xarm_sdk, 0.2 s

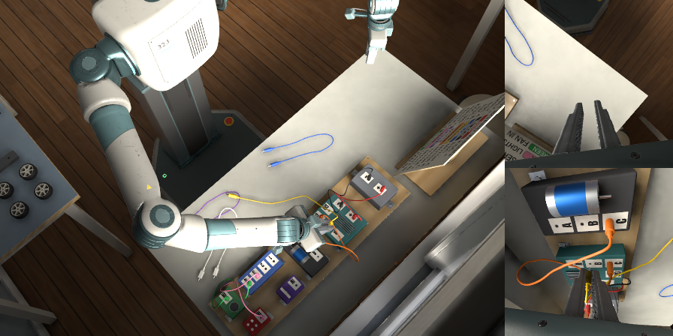R 702 5 90, 15 56 -81, -97 26 0, 11. L 424 478 212, 0 0 -100, -70 71 0, 21. Base. Camera 937 -375 1589, -33 21 -92, 68 73 -7
right.set_servo_cartesian([702.2, 4.7, 90.2, 179.9, 35.7, -105.1])
right.set_gripper_position(70)
left.set_servo_cartesian([424.5, 477.7, 212.4, -179.8, 0.0, -135.3])
left.set_gripper_position(139)
base.move(0.0, 0.0, 0.0)

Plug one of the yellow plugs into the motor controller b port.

right.set_servo_cartesian([702.5, 5.1, 82.0, 179.9, 35.7, -105.1])
right.set_gripper_position(0)
left.set_servo_cartesian([424.6, 477.6, 212.4, -179.8, 0.0, -135.3])
base.move(0.0, 0.1, 0.0)
